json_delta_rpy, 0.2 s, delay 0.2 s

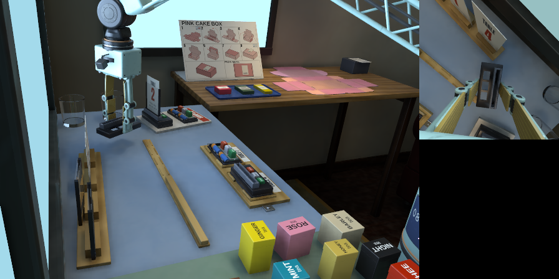R 982 -358 952, 2 -1 -100, 80 -60 2, 61. Base. Camera 771 754 1402, -7 -91 -41, -100 5 7

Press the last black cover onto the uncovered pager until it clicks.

{"arm": {"position": {"x": -56.4, "y": 9.8, "z": -1.3}, "rotation": {"roll": 0.2, "pitch": 0.1, "yaw": 9.4}, "grip": 0.32}}
